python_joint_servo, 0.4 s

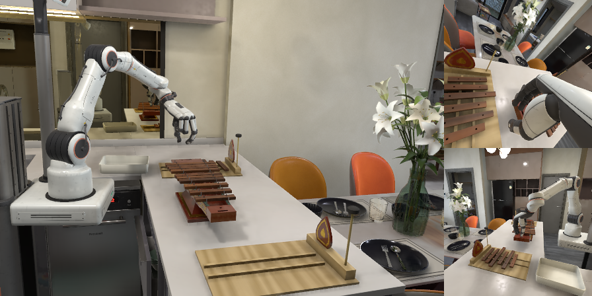R joints -60 25 87 -66 90 81, 474 446 192, 2 -1 -100, 83 -55 3, 33, tips 21 39 177, 33 94 178, 9 94 178, -14 57 93, -30 56 84. Torso joints 585. Base. Camera 444 -1319 589, 12 96 -24, 99 -11 5
arm.servo_j([-1.056, 0.428, 1.523, -1.159, 1.568, 1.406])
arm.gripper.move(0.033)
arm.move_thumb(0.021, 0.039, 0.177)
arm.move_index(0.033, 0.094, 0.178)
arm.move_middle(0.009, 0.094, 0.178)
arm.move_ring(-0.014, 0.057, 0.093)
arm.move_little(-0.030, 0.056, 0.084)
torso.move(0.585)
base.move(0.000, 0.000, 0.000)

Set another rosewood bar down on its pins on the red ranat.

arm.servo_j([-1.100, 0.461, 1.544, -1.113, 1.304, 1.355])
arm.move_thumb(0.021, 0.040, 0.177)
arm.move_middle(0.009, 0.093, 0.178)
arm.move_ring(-0.014, 0.057, 0.094)
